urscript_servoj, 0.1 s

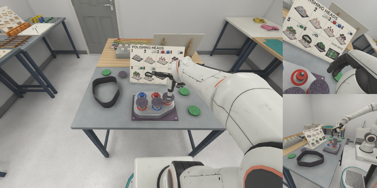R joints 3 -15 133 -28 33 23, 520 -37 174, 0 0 -100, 95 -32 0, 90, tips 21 10 177, 33 122 178, 9 122 178, -14 57 93, -31 55 85. Torso joints 528. Base. Camera 19 154 713, 66 -2 -75, -3 -100 0
servoj([0.0486, -0.2626, 2.3147, -0.4950, 0.5682, 0.3938])
rq_move(86)
set_thumb([0.021, 0.010, 0.177])
set_index([0.033, 0.122, 0.178])
set_middle([0.009, 0.122, 0.178])
set_ring([-0.014, 0.057, 0.093])
set_little([-0.031, 0.055, 0.085])
set_torso([0.528])
set_base([0.000, 0.000, 0.0000])

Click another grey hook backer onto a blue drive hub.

servoj([0.0474, -0.2600, 2.3135, -0.4977, 0.5678, 0.3972])
rq_move(85)
set_thumb([0.022, 0.010, 0.177])
set_index([0.034, 0.123, 0.178])
set_little([-0.030, 0.055, 0.085])
set_base([0.016, 0.007, 0.0000])
